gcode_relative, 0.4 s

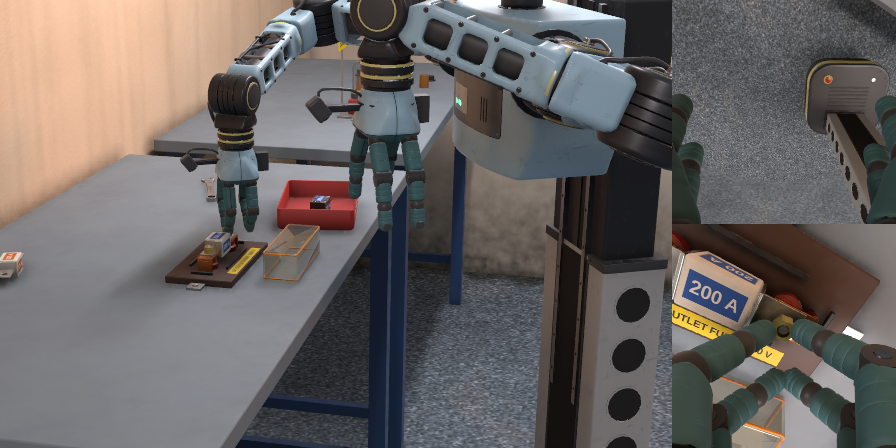R 444 -228 904, 0 0 -100, 3 -100 0, 8, tips 18 -12 130, 19 12 130, -19 6 129, -19 -6 128. L 362 359 1106, 0 0 -100, 0 -100 0, 112, tips 19 66 131, 19 -66 131, -19 -66 131, -19 66 131. Base. Camera 713 1545 1466, -23 -93 -30, -97 24 0

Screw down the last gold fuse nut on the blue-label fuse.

T1 G91 G1 X1.1 Y-5.6 Z-0.8 A0.0 B-0.2 C15.8 S10.2
T1 M100 (thumb) -0.2 -10.7 3.3
T1 M100 (index) 0.0 16.4 6.2
T1 M100 (middle) 0.0 11.8 4.9
T1 M100 (ring) 0.0 -11.8 4.8
